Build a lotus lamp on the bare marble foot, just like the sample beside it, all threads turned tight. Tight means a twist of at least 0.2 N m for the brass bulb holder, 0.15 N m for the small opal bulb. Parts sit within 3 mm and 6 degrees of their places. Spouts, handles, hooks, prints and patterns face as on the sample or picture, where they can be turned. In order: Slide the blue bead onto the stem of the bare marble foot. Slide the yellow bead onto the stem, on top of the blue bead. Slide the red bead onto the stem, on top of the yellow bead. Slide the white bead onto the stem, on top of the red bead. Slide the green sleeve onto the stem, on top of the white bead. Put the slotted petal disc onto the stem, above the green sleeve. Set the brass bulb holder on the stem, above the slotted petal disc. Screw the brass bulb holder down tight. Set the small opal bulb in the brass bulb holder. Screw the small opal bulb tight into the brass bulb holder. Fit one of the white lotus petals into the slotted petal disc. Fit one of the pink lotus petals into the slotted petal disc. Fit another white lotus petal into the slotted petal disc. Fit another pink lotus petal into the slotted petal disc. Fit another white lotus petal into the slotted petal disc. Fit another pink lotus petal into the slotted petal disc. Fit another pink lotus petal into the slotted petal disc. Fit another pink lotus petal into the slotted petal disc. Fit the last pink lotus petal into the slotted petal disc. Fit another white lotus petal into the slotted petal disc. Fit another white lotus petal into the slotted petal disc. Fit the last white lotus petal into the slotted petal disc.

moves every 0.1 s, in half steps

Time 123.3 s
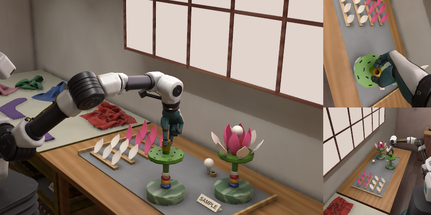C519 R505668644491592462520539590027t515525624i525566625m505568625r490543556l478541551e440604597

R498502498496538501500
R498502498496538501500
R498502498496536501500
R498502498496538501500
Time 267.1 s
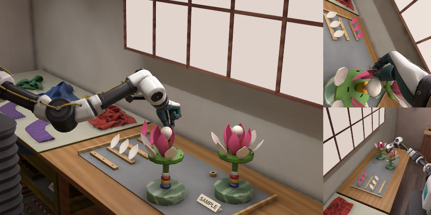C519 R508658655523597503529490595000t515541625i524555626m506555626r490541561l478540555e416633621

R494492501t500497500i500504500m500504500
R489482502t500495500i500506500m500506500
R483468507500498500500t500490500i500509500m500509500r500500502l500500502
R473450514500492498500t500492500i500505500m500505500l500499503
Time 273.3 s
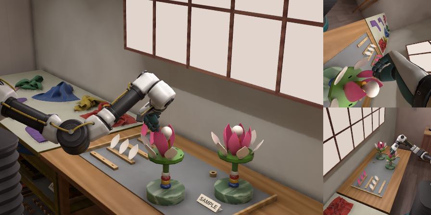C519 R495657650530588537431493572000t514539625i524552626m507554626r490541566l479539560e431640589

Rt502508497l500500497
hold
Ri499498499m500496498r499500497l501500497
Rt501503499i499499499m500498499r500500499l500500499
R496498501500500500500t500500501i501500500m501500500r500500501l500500501
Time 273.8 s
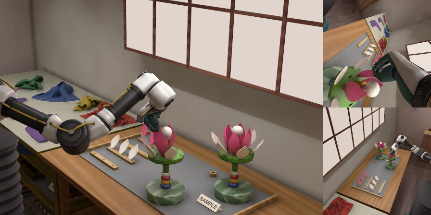C519 R495657650530588537431493572000t514539624i524552625m506554626r490540562l479539556e431640590

R496496501t500498500i500502500m500502500
Rt500496500i500504500m500505500
R494488497t501493499i500510500m500508500r500500501l500500501
R487474492t501495500m500505500r500500502l500500502
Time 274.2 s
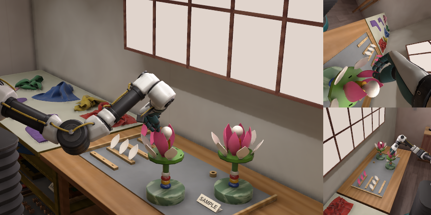C519 R495656650530588537431493572007t514536625i524556625m506559626r490540564l479539558e431640589

R482460487t501497500i500505500
R480454485
R482462489i500499500
R489478494i500499500
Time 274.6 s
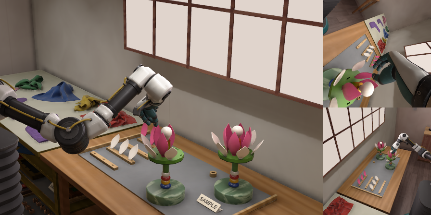C519 R492649648530588537431493572014t515533625i524561625m506561626r490541565l479539559e430636584

Rr500500501
hold
Rt500501500
hold
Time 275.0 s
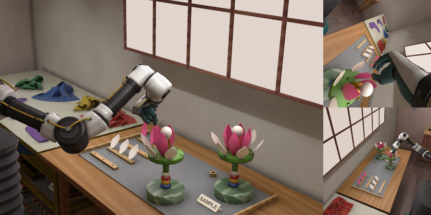C519 R492649647530588537431493572013t515533625i524561625m506561626r490540566l479539559e430636584

hold
R507488507500510502500t500495500i500505500m500504500
R522482516497524508500
R542474527496540512500
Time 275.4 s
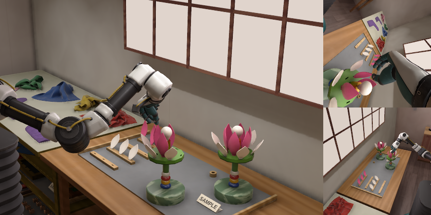C519 R494647648530589534436492577019t515530625i524564625m506564626r490540566l479539559e431636587

R554472533496550515500
R550476530496548514500
R537482522496536510500
R519488509497520504500
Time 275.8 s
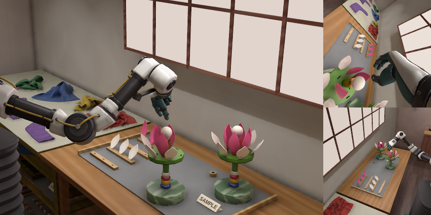C519 R504644654530593523462490592022t515528625i524566625m506565626r490540566l479539559e434637600

hold
hold
R496496499
hold
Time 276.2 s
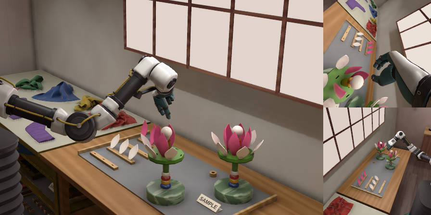C519 R505643654530593521465490593022t515528625i524566625m506565626r490540566l479539559e435637601

B502503500
B507513500
B514526499
B520538499
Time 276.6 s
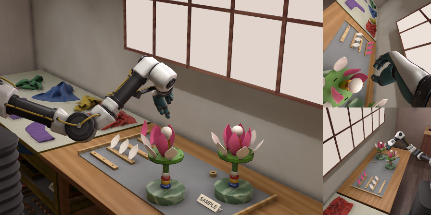C519 R503643657530593522466489593022t515528625i524566625m506565626r490540566l479539559e433637607

B525547499
B528552499
B528551498
B524545498
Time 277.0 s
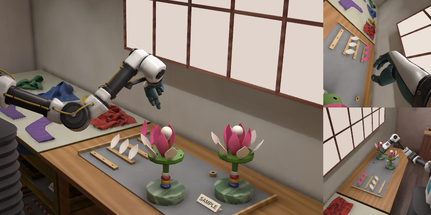C519 R495643683531593521466491593022t515528625i524566625m506565626r490540566l479539559e425637629

B519536499
B512523500
B505509500
hold
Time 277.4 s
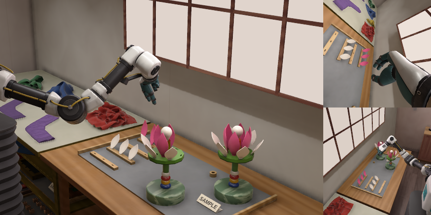C519 R491643693531593521466490594022t515528625i524566625m506565626r490540566l479539559e421636640

hold
hold
hold
hold
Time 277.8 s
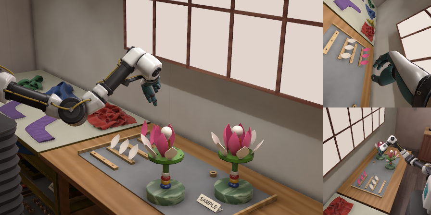C519 R492643691530593521466490593022t515528625i524566625m506565626r490540566l479539559e421637640

hold
hold
hold
R496498497
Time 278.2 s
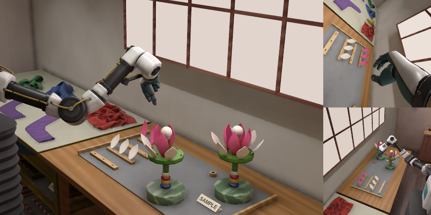C519 R491643692531593521466490593022t515528625i524566625m506565626r490540566l479539559e421637640

R496506501e502508502
R495518503e502522500
R495536503e504538499
R498550502e503548494
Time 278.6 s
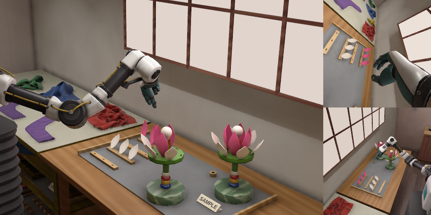C519 R491648693531593521466490593022t515528625i524566625m506565626r490540566l479539559e421641640

R498556500e501552492
R498550500500500500500e503550492
R496542499e505546495
R494538499e505544495
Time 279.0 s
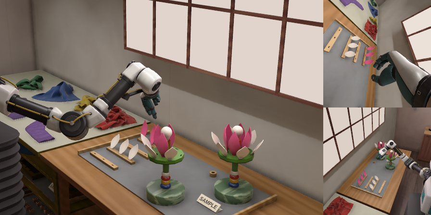C519 R492659693530593521466490593022t515528625i524566625m506565626r490540566l479539559e421651639

R496540499e505544493
R496542499e503546492
R496540499e505546493
R496538499e506546491
